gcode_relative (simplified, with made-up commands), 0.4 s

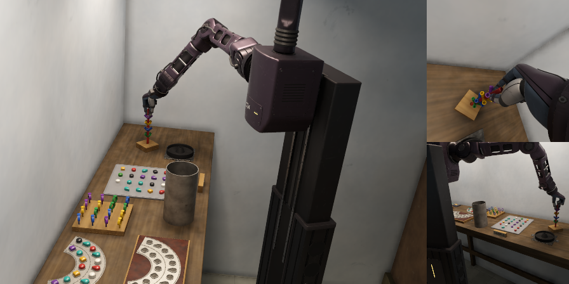R 293 -647 1011, 0 0 -100, 46 -89 0, 1, tips 13 30 104, 13 49 106, 5 37 59, -8 34 53, -18 33 48. Base. Camera 683 1199 1740, -32 -86 -41, -95 31 10

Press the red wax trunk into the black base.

G91 G1 X-0.6 Y0.2 Z21.8 A0.0 B0.0 C0.0 S0.0
M100 (little) -0.1 0.0 -1.2
